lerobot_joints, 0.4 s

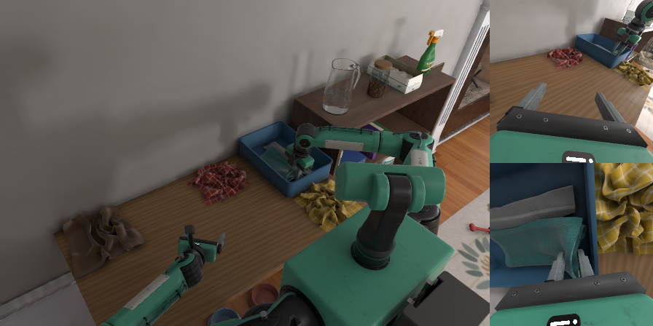R joints 76 61 -84 99 77 -78 -50, 608 -378 80, 13 0 -99, -99 3 -13, 26. L joints 67 60 -93 130 7 -26 66, 529 100 138, 61 -69 -38, -75 -66 1, 100. Torso joints 657. Base. Camera -157 535 1158, 57 -49 -66, -62 -78 4
{"right_j1.pos": 76.0, "right_j2.pos": 60.9, "right_j3.pos": -84.5, "right_j4.pos": 99.1, "right_j5.pos": 77.3, "right_j6.pos": -78.5, "right_j7.pos": -49.5, "right_grip.pos": 24, "left_j1.pos": 67.3, "left_j2.pos": 59.7, "left_j3.pos": -93.5, "left_j4.pos": 129.8, "left_j5.pos": 7.1, "left_j6.pos": -26.1, "left_j7.pos": 66.1, "left_grip.pos": 90, "t1.pos": 656.9, "forward.pos": 0.0, "left.pos": 0.0, "turn_left.pos": 0.0}

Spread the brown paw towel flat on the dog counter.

{"right_j1.pos": 78.7, "right_j2.pos": 61.1, "right_j3.pos": -82.5, "right_j4.pos": 99.6, "right_j5.pos": 78.8, "right_j6.pos": -82.0, "right_j7.pos": -49.6, "right_grip.pos": 44, "left_j1.pos": 67.3, "left_j2.pos": 59.7, "left_j3.pos": -93.5, "left_j4.pos": 129.8, "left_j5.pos": 7.1, "left_j6.pos": -26.1, "left_j7.pos": 66.1, "left_grip.pos": 90, "t1.pos": 656.9, "forward.pos": 0.0, "left.pos": -0.1, "turn_left.pos": 0.0}
